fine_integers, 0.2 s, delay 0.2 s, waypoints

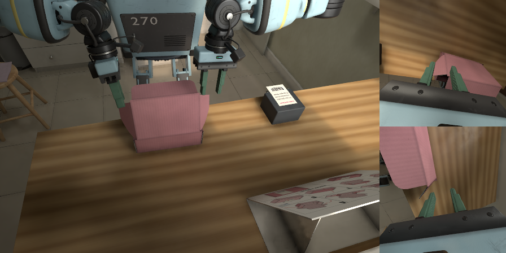R 463 -120 236, 30 14 -94, 94 15 32, 37. L 442 138 238, 21 -7 -98, 14 -99 10, 38. Base. Camera 944 2 683, -63 10 -77, 12 99 3
46271,-12036,23635,19092,22643,4569,3660,44185,13781,23773,30348,2244,3120,3779,0,0,0

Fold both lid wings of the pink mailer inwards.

44490,-12784,23709,22102,19644,4565,3660,41993,14431,23771,31234,-2146,3569,3279,-9,7,-1
